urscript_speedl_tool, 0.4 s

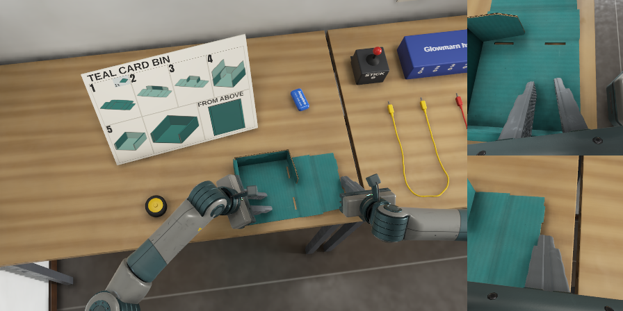R 310 1271 398, -17 76 62, 98 10 15, 0. L 83 1277 340, 55 81 19, 33 0 -94, 28. Base. Camera 2096, 0 94 35, 100 0 0

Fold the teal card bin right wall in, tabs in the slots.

speedl(in_tool([0.024, -0.032, -0.029, 0.48, 0.00, 0.40]), a=5) # right
rq_move(255) # right
speedl(in_tool([0.001, 0.000, 0.000, 0.00, 0.00, 0.00]), a=5) # left
rq_move(198) # left
set_base([0.000, 0.000, 0.000])
